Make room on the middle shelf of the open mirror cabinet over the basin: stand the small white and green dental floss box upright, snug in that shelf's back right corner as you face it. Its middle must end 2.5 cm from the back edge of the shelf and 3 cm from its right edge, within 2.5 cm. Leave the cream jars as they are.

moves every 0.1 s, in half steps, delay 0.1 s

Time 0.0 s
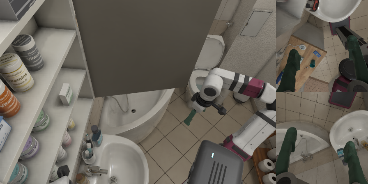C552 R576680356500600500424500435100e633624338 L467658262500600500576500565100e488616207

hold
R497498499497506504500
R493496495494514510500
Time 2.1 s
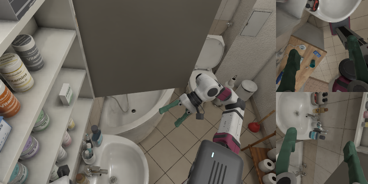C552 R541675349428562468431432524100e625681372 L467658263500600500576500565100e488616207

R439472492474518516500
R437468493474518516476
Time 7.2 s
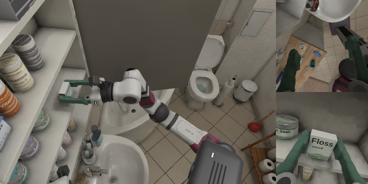C552 R447618340401509505505500600048e532663350 L467658262500600500576500565100e488616207

hold
hold
R484500529500506500500
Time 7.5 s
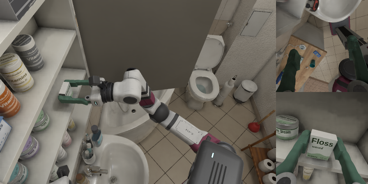C552 R447618340401509505505500600048e532663350 L467659262500600500576500565100e488616207

R468500558500514500500
R462500568498516501500
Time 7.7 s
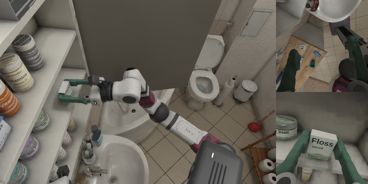C552 R444618344401509509509500600048e532661349 L467658262500600500576500565100e488616207

R460498569499516503500
R460498569501516502500
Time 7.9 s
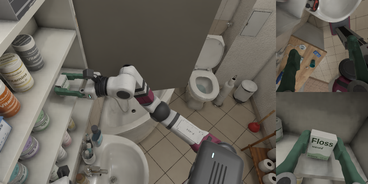C552 R440618352401509514514501599048e532658349 L467658262500600500576500565100e488616207

R464500564501516502500
R473502551501512502500
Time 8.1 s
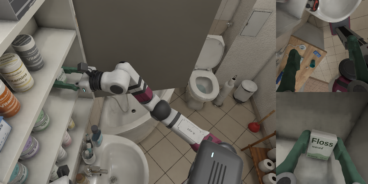C552 R435618360402509520520500598048e533653347 L467659263500600500576500565100e488616207

R479504536
R485508524500504500500
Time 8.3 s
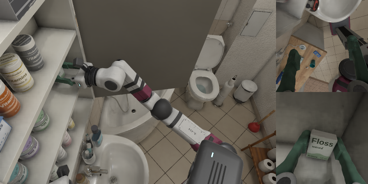C552 R432618365403509523523500597048e533650346 L467659262500600500576500565100e488616207

R494508514500502500510
R497506506500500500508
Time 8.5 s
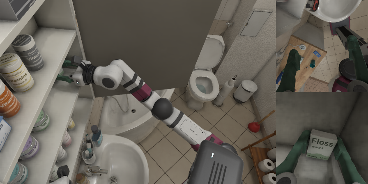C552 R431619367403509524524500597048e533649345 L467658262500600500576500565100e488616207

R499504503
hold
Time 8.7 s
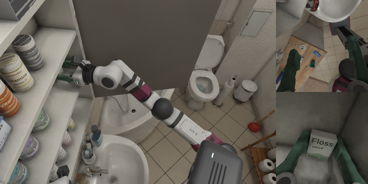C552 R430620368403509524524500597048e533649345 L467658262500600500576500565100e488616207

hold
hold
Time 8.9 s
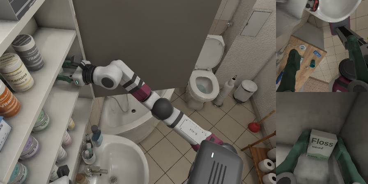C552 R431620368403509524524500597055e533649345 L467658262500600500576500565100e488616207

hold
hold
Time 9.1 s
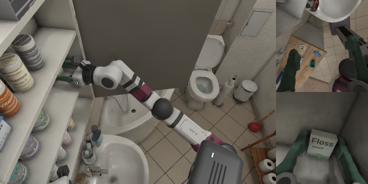C552 R431620367403509524524500597056e533649345 L467659262500600500576500565100e488616207

hold
R516500496
R534498491
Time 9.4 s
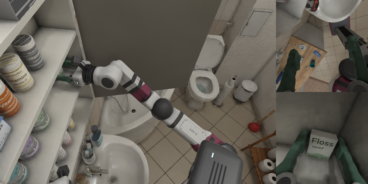C552 R432620367403509524524500597056e533651347 L467659262500600500576500565100e488616207

R552496486
R568496479501498502512
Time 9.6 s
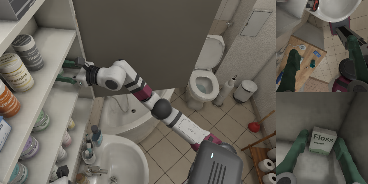C552 R437620365403509524524500597056e534657350 L467659262500600500576500565100e487616207

R580496467502494504500
R583494456503490505540
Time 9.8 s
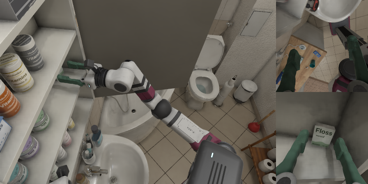C552 R446619362403507523523500597056e536663354 L467659263500600500576500565100e487616207

R577494452500488504540
R563496453499490503538
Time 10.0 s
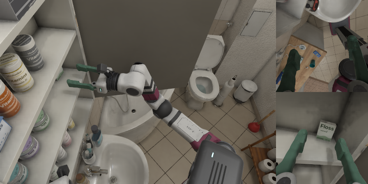C552 R455619357402504518518500598070e538668357 L467658263500600500576500565100e487616207

R545496465501494502500
R528498476
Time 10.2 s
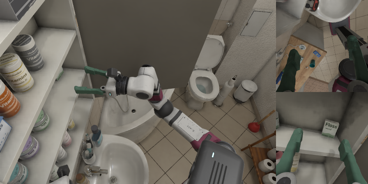C552 R460618352401503516516500599088e539669359 L468658262500600500576500565100e487616207

R512500489
hold
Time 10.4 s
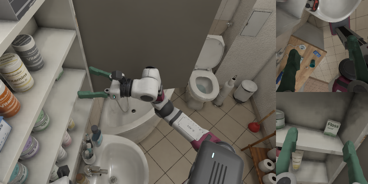C552 R462618351401503516516500599100e539669359 L467658262500600500576500565100e487616207

hold
hold
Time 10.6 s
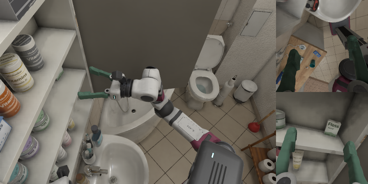C552 R461618351401503516516500599100e539669359 L467659262500600500576500565100e487616207

hold
hold
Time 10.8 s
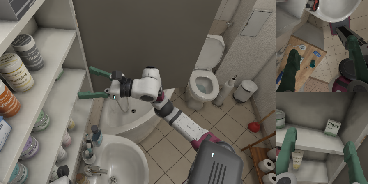C552 R462618351401503516516500599100e539669359 L467659262500600500576500565100e487616207

hold
hold
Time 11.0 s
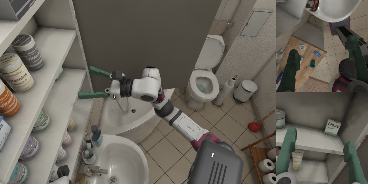C552 R462618351401503516516500599100e539669359 L467658262500600500576500565100e488616207

hold
hold
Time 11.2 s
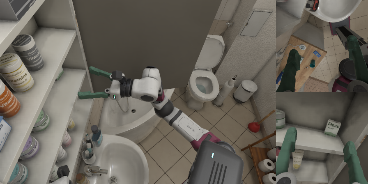C552 R462618351401503516516500599100e539669359 L467658262500600500576500565100e488616207

hold
hold
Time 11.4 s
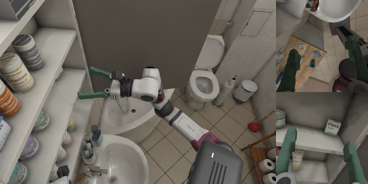C552 R462618351401503516516500599100e539669359 L467659262500600500576500565100e488616207

done
